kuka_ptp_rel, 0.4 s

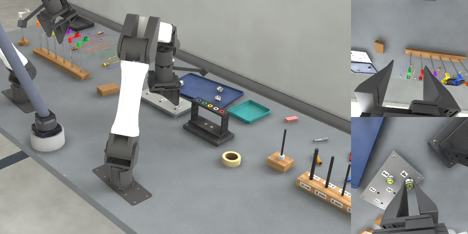R joints 34 28 87 64 90 -115, 426 -102 47, 2 1 -100, -51 -86 -2, 19. L joints -8 -30 110 81 87 -7, 215 318 189, 32 -1 -95, 1 100 -1, 75. Camera -579 -1245 885, 57 65 -51, 76 -65 3

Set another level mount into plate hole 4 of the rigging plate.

R: PTP_REL {A1 0.00, A2 0.30, A3 0.00, A4 0.00, A5 0.03, A6 -3.10}
R: GRIP(14.8)
